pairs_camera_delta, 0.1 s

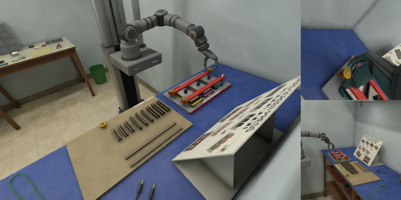R 362 -198 869, 8 76 64, 71 41 -58, 39, tips 13 13 104, 20 65 105, 5 66 105. Base. Camera 1288, -9 -76 -64

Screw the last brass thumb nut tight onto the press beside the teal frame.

position x=-19 y=-19 z=-29 rotation rx=+0.5 ry=+0.7 rz=+0.6 grip=+1 thumb thumb_x=-1 thumb_y=+0 thumb_z=+0 index index_x=+0 index_y=+0 index_z=+0 middle middle_x=+0 middle_y=+1 middle_z=+0
